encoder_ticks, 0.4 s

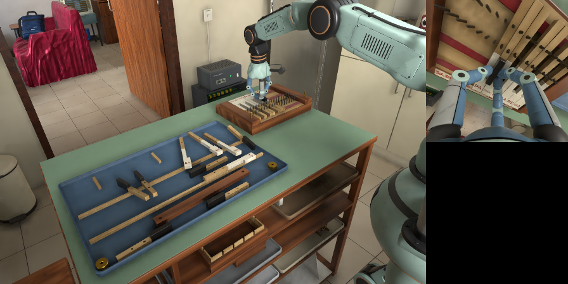R joints 6 65 43 -5 67 -95, 676 -99 888, -1 -9 -100, 0 100 -9, 9, tips 0 -18 146, 7 7 144, -8 7 144. Torso joints 305. Base. Camera -158 684 1415, 70 -45 -55, -57 -82 -5
2120,2786,2536,1992,2806,972,9,0,-18,146,7,7,144,-8,7,144,305,0,0,2048

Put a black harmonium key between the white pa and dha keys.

2106,2730,2596,1990,2805,1004,34,0,-24,146,21,13,146,-21,12,146,305,0,0,2048
